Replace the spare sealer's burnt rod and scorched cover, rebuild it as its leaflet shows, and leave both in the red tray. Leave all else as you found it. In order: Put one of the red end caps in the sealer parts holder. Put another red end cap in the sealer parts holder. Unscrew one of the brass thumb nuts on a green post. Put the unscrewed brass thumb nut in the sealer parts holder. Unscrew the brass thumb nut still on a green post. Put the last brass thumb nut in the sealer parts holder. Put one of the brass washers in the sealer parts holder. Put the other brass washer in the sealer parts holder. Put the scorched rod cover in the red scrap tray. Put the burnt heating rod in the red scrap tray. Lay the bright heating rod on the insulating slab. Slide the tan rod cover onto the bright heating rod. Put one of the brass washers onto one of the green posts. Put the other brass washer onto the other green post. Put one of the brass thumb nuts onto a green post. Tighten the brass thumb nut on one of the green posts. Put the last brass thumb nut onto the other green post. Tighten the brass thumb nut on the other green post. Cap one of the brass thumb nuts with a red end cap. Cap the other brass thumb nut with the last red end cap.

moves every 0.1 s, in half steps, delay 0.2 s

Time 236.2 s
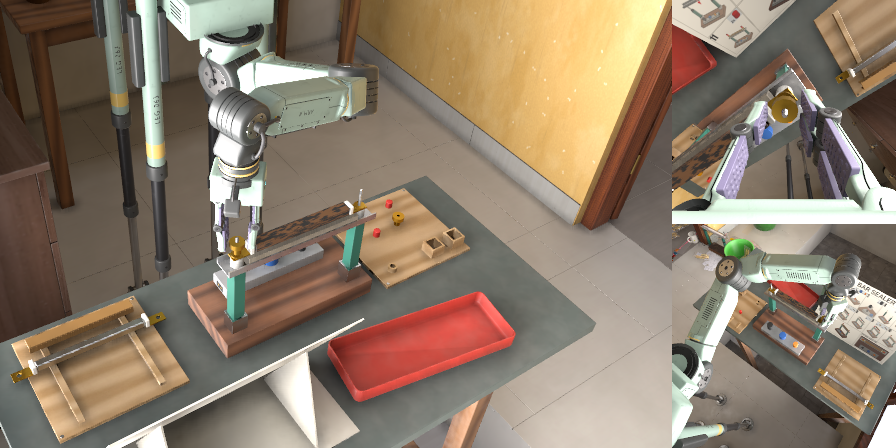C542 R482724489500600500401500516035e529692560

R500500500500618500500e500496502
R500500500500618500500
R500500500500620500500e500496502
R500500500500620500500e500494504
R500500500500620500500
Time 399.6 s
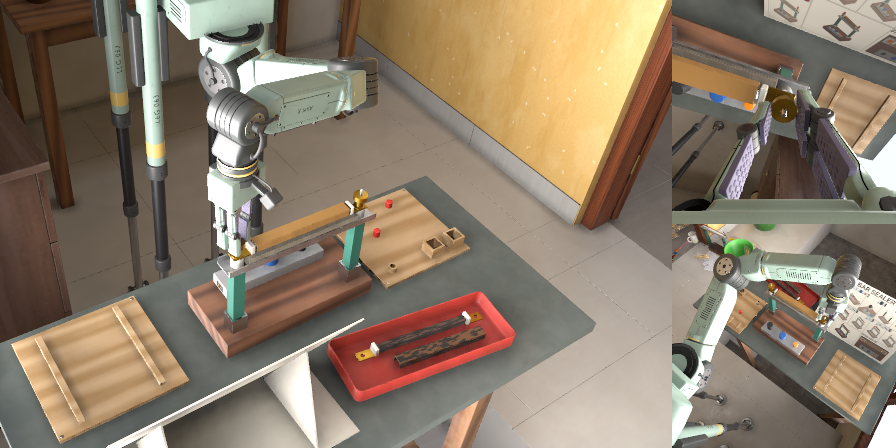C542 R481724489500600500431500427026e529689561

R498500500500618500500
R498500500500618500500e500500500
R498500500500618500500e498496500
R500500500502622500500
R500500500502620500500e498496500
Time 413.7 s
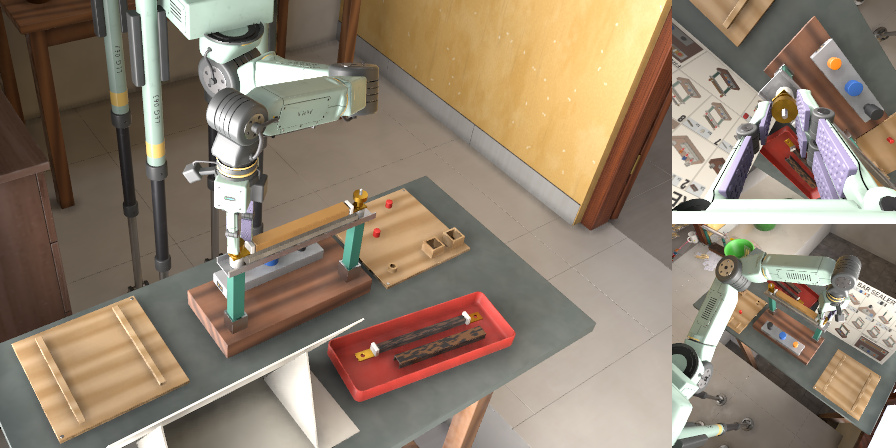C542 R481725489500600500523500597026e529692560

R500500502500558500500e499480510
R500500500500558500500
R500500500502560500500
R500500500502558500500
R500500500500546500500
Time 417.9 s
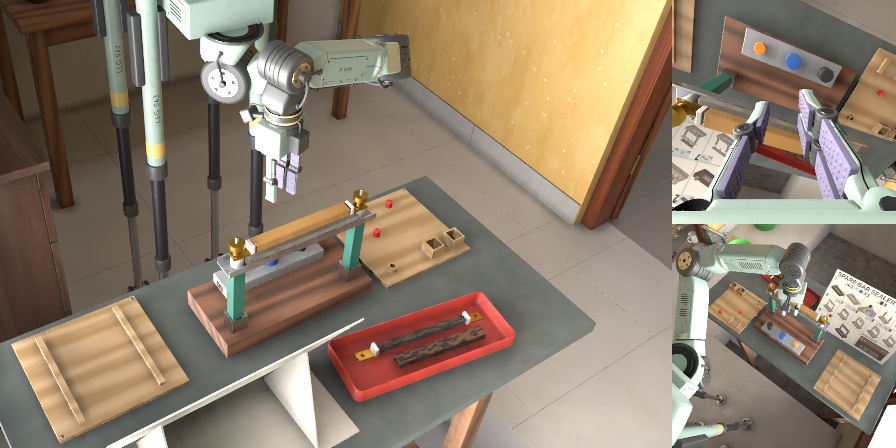C542 R499722521500600499555501584030e548691591

R565562571502458500500
R565564563502458500500
R567566561502458500500
R567568559500458500500
R569568558500458500500
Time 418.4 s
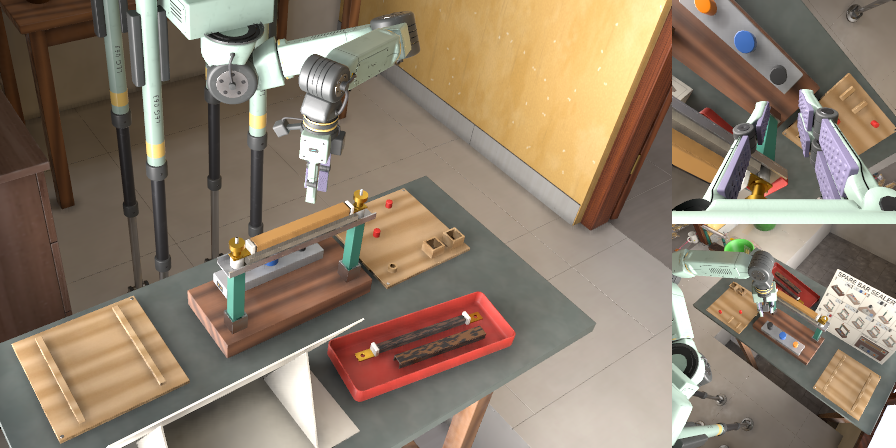C542 R516738540500600500518500598030e554695621

R571572556500458500500
R570572552500460500500
R570572550500458500500
R572572548502458500500
R572574546500458498500
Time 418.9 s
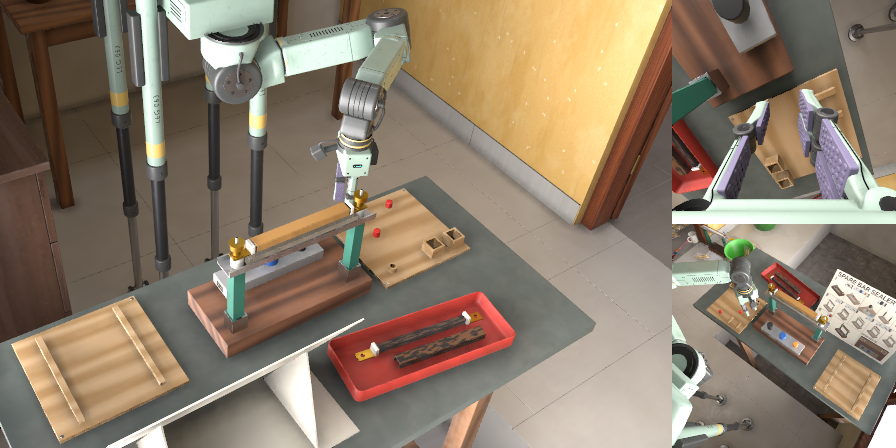C542 R535757555500600500480500598031e553706643

R568572541500460498500
R551556529500470498500
R533542518500478498500
R516524509
R506508502500496500500
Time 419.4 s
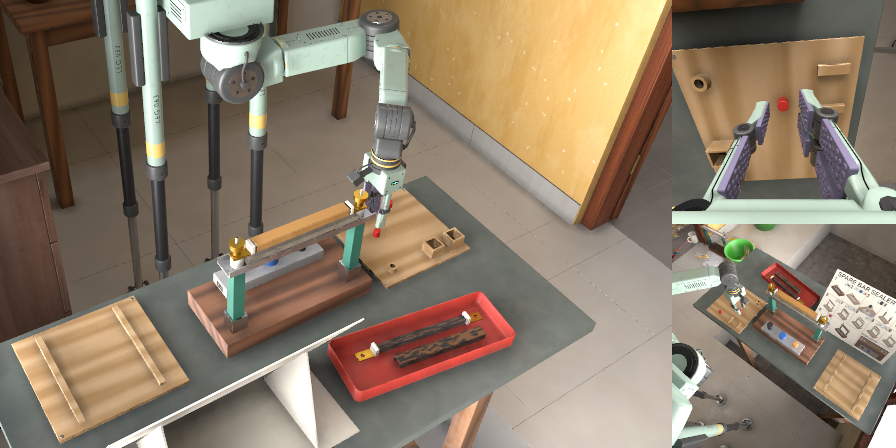C542 R552775566500600500447500585030e549714656

hold
hold
R498500500
hold
R500510500
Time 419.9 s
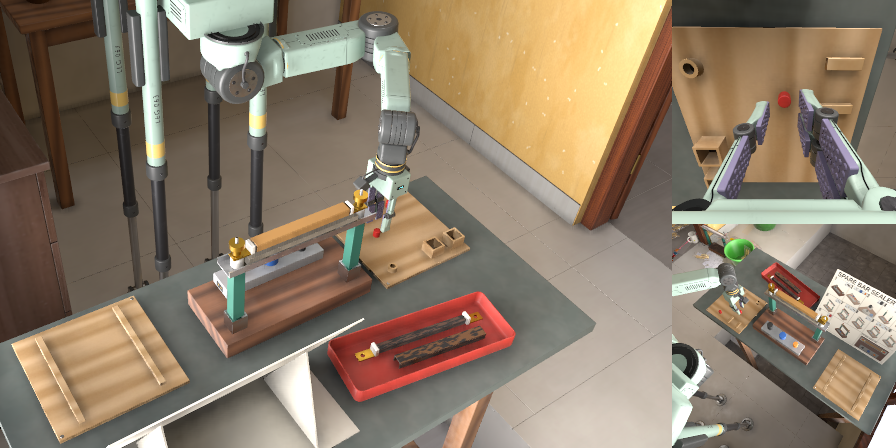C542 R554778567500600500443500582031e549716657

R498530500
R498538500
R498530500
R500518500
R500508500
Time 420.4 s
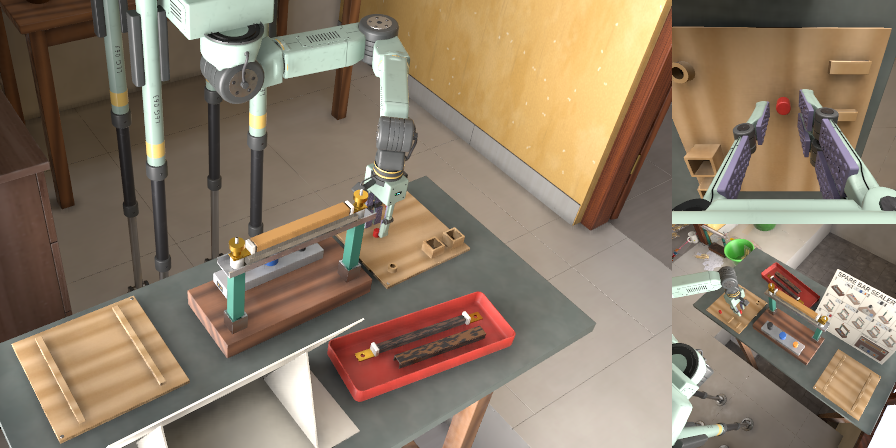C542 R554783567500600500443500582030e549718657

hold
hold
R500500500500500500479
hold
hold
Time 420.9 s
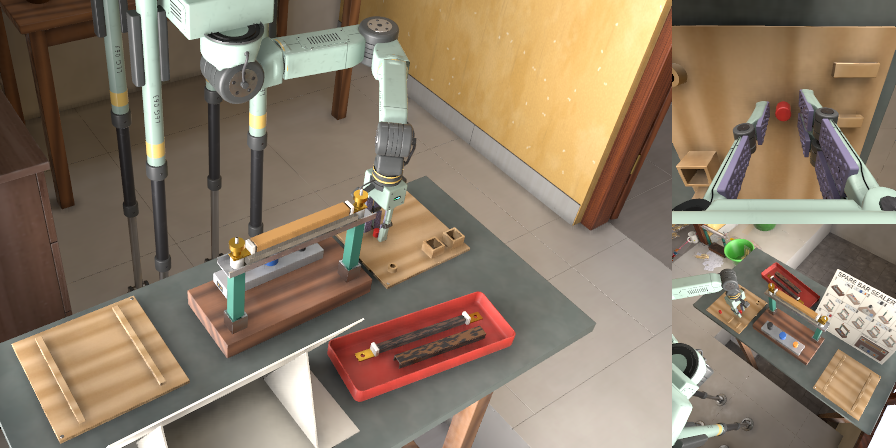C542 R553785567500600500443500582030e549719657

hold
hold
hold
hold
R500500500500500500495
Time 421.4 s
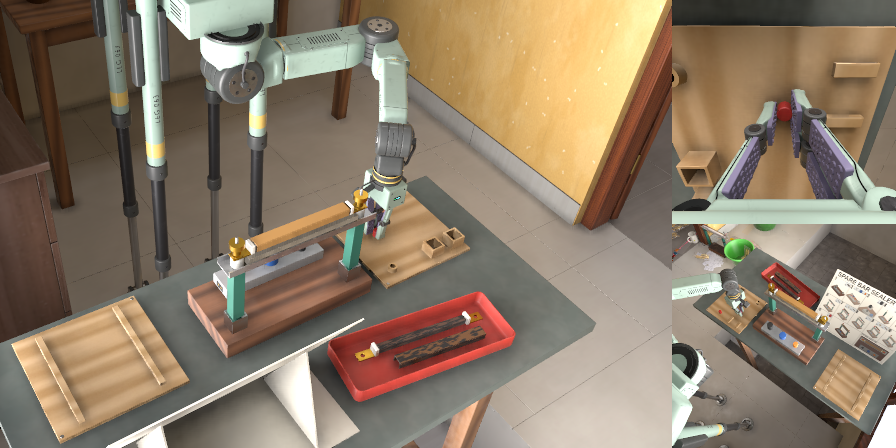C542 R553785567500600500443500582014e549719657

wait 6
R500502500
R500504500
hold
hold
R500490500
R500474498
R499448488
R495426478
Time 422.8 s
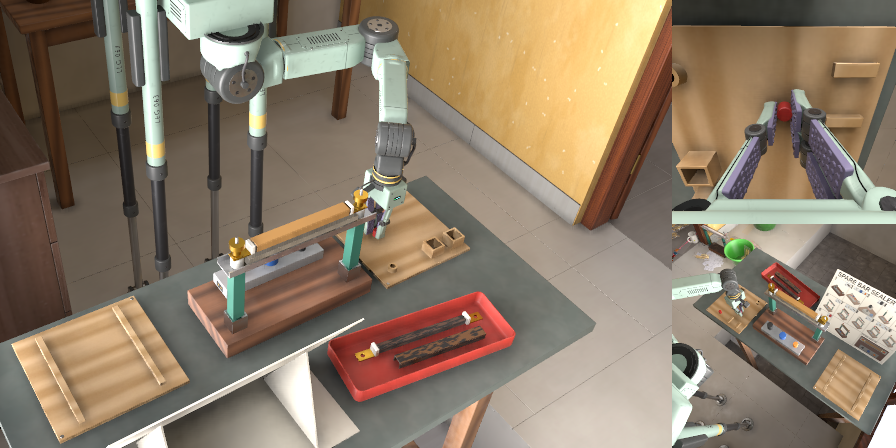C542 R553785567500600500443500582014e549719657

R494408468
R494400460
R494398456
R494400456
R492402458
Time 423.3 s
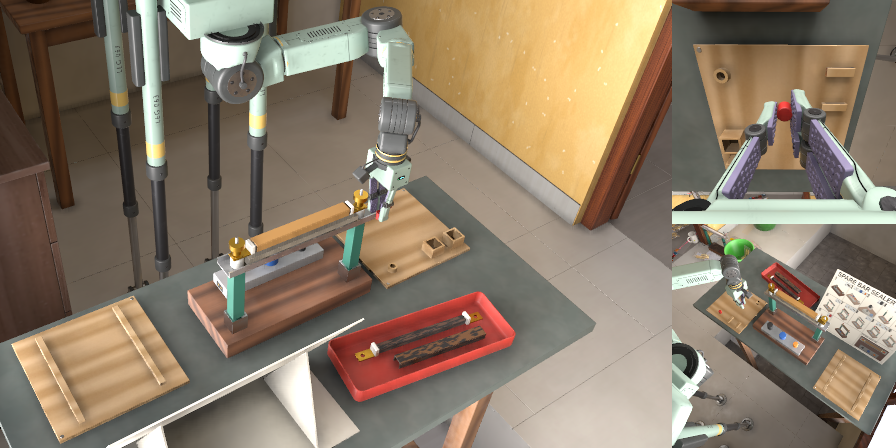C542 R552765560500600500443500582014e551708651

R490398455
R488402453
R484404451
R481404445
R475412441
